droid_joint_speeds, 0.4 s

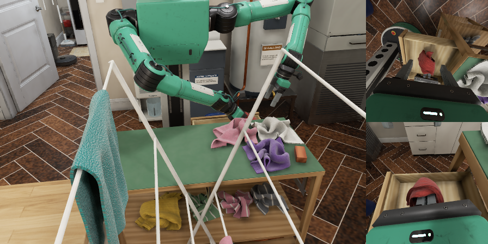R joints 74 -16 -125 88 13 -22 65, 327 342 772, 1 78 -63, 99 8 12, 3. L joints 59 103 -90 129 -83 54 107, 307 431 874, 0 -35 -94, 100 -1 0, 74. Torso joints 651. Base. Camera 1498 -81 1531, -85 7 -53, 10 99 -4

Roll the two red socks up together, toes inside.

[-0.15, -0.01, 0.03, -0.08, 0.08, 0.03, -0.25, 1.00, 0.00, 0.00, 0.00, 0.00, 0.00, 0.00, 0.00, 0.33, 0.000, 0.000, 0.000, 0.000]
